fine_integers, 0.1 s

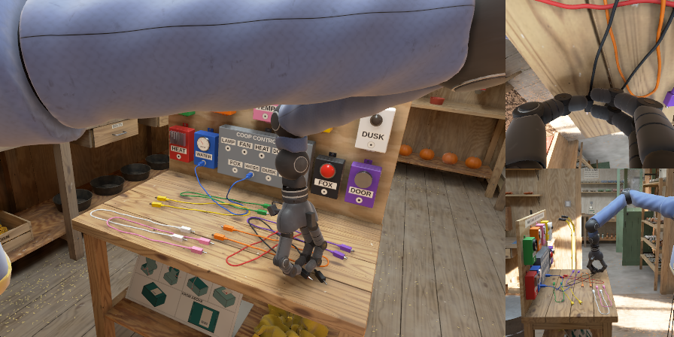R 630 -461 27, -7 -25 -97, 96 -27 0, 4, tips 0 -15 159, 15 10 159, -15 13 161. Base. Camera -8 -684 542, 80 48 -37, 54 -84 8
62970,-46104,2674,23630,17900,-3090,435,0,-1538,15879,1517,1031,15877,-1517,1263,16063,0,0,0

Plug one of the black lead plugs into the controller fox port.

64850,-42922,5525,21710,20187,-2702,0,0,-40,14978,1517,131,15377,-1517,-137,15363,-3,1,-4
